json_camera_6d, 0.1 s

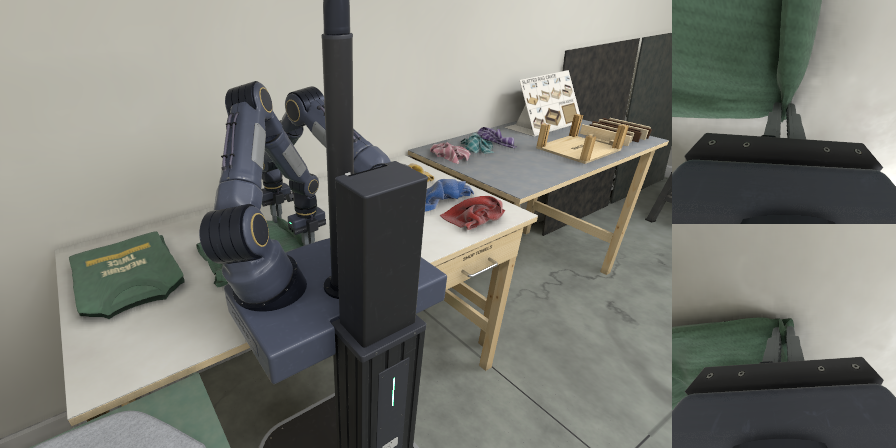R -213 -21 1534, 3 87 50, 84 -29 46, 8. L -87 72 1365, 3 86 50, 84 -29 45, 8. Base. Camera 1589, -3 -86 -50
{"right": {"position": [-0.213, -0.021, 1.534], "rotation": [-0.541, -0.405, 0.737, 0.841, -0.294, 0.455], "gripper": 0.008}, "left": {"position": [-0.087, 0.072, 1.365], "rotation": [-0.535, -0.412, 0.738, 0.844, -0.294, 0.448], "gripper": 0.008}, "base": [0.000, 0.000, 0.000]}

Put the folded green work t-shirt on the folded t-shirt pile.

{"right": {"position": [-0.216, -0.019, 1.534], "rotation": [-0.541, -0.407, 0.736, 0.841, -0.291, 0.457], "gripper": 0.007}, "left": {"position": [-0.091, 0.075, 1.363], "rotation": [-0.535, -0.409, 0.739, 0.844, -0.290, 0.451], "gripper": 0.007}, "base": [0.000, 0.000, 0.000]}
